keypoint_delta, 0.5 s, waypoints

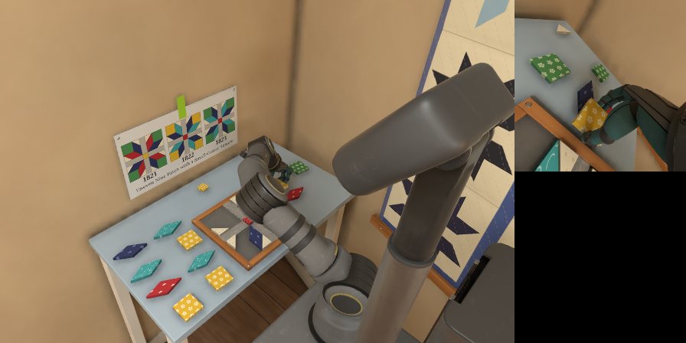R 76 819 958, -5 100 -5, 71 7 70, 52, tips 13 7 105, 18 71 106, 3 72 105. Base. Camera 1691, 1 63 78, 100 -1 0

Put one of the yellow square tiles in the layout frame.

R414507490507498505486500484t500508500i500495500m500497500 B500500500
